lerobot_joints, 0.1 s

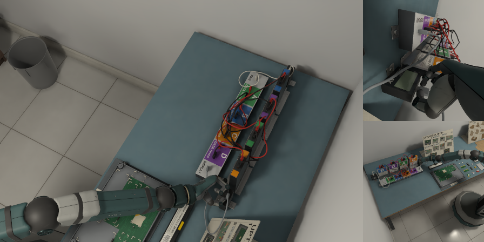R joints -5 85 40 -14 -67, 920 46 78, 70 -50 -51, 61 79 8, 4, tips 21 33 107, 22 59 108, 6 45 63. Torso joints 689. Base. Camera 786 -322 1431, 2 45 -89, 98 -20 -7
{"j1.pos": -4.7, "j2.pos": 85.4, "j3.pos": 39.7, "j4.pos": -13.9, "j5.pos": -66.8, "grip.pos": 4, "thumb_x.pos": 20.8, "thumb_y.pos": 33.2, "thumb_z.pos": 106.6, "index_x.pos": 22.2, "index_y.pos": 58.9, "index_z.pos": 108.5, "middle_x.pos": 6.5, "middle_y.pos": 44.7, "middle_z.pos": 63.1, "t1.pos": 689.2, "forward.pos": 0.0, "left.pos": 0.0, "turn_left.pos": 0.0}

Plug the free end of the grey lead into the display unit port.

{"j1.pos": -4.9, "j2.pos": 81.8, "j3.pos": 44.9, "j4.pos": -15.6, "j5.pos": -66.8, "grip.pos": 0, "thumb_x.pos": 21.8, "thumb_y.pos": 45.2, "thumb_z.pos": 100.6, "index_x.pos": 21.2, "index_y.pos": 45.9, "index_z.pos": 100.5, "middle_x.pos": 6.5, "middle_y.pos": 44.7, "middle_z.pos": 63.1, "t1.pos": 689.2, "forward.pos": -0.1, "left.pos": 0.0, "turn_left.pos": 0.0}
